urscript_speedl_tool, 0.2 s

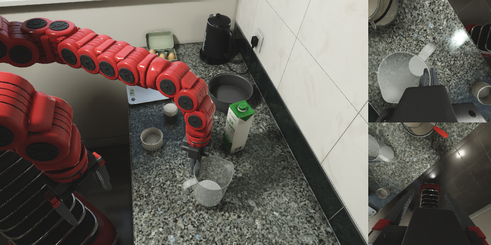R -188 516 233, 0 100 0, -58 0 -82, 80. L 42 739 436, -2 98 -18, -94 4 35, 5. Camera 891, 1 75 66, 100 -1 0

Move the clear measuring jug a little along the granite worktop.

speedl(in_tool([0.000, 0.000, 0.000, 0.00, 0.00, 0.00]), a=5) # right
rq_move(0) # right
speedl(in_tool([0.000, 0.002, 0.001, -0.01, 0.00, 0.06]), a=5) # left
rq_move(248) # left
